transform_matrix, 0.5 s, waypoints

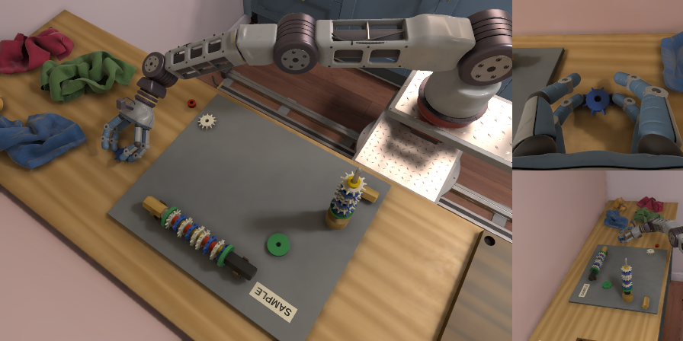R 884 -683 27, 90 3 -44, 3 -100 0, 47, tips 18 -32 147, 18 32 147, -18 32 147, -18 -32 147. Base. Camera 1074 -55 853, -37 -30 -88, -57 82 -4
matrix: 0.439 0.029 0.898 0.884 0.013 -1.000 0.025 -0.683 0.898 0.001 -0.440 0.027; gripper: 0.047; thumb: 0.018 -0.032 0.147; index: 0.018 0.032 0.147; middle: -0.018 0.032 0.147; ring: -0.018 -0.032 0.147
base: 0.000 0.000 0.000

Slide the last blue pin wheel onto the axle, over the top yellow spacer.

matrix: 0.420 0.029 0.907 0.883 0.012 -1.000 0.026 -0.683 0.907 0.000 -0.420 0.024; gripper: 0.026; thumb: 0.018 -0.020 0.147; index: 0.018 0.019 0.147; middle: -0.018 0.020 0.147; ring: -0.018 -0.020 0.147
